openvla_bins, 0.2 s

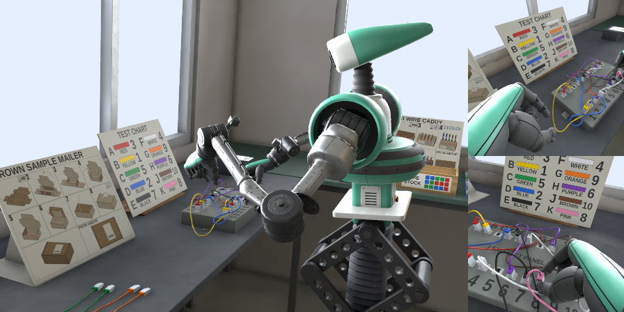R 49 125 2099, -27 93 -24, -91 -16 37, 2, tips 14 34 125, 16 57 127, 7 45 65, -10 43 57, -22 41 52. L -70 69 1730, 27 79 54, 73 20 -65, 9, tips 15 -30 124, 15 -64 125, 6 -44 74, -10 -40 66, -21 -39 59. Base. Camera 635, 6 -98 -21

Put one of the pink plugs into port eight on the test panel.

128 131 128 128 128 128 0 128 128 128 128 128 128 128 128 128 128 128 128 128 128 128 128 128 128 128 128 128 24 128 128 128 128 128 128 128 128 128 128 128 128 128 128 128 128 128 128
